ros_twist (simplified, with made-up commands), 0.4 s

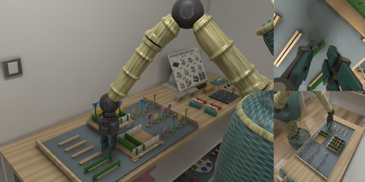R 684 14 92, 1 0 -100, -97 -22 -1, 24. Base. Camera 53 749 833, 50 -75 -42, -82 -57 5

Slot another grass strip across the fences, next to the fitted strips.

twist: {linear: {x: 0.016, y: 0.107, z: -0.011}, angular: {x: -0.01, y: 0.00, z: -0.69}}
gripper: {position: 0.024}
cmd_vel: {linear: {x: 0.000, y: 0.000}, angular: {z: 0.000}}
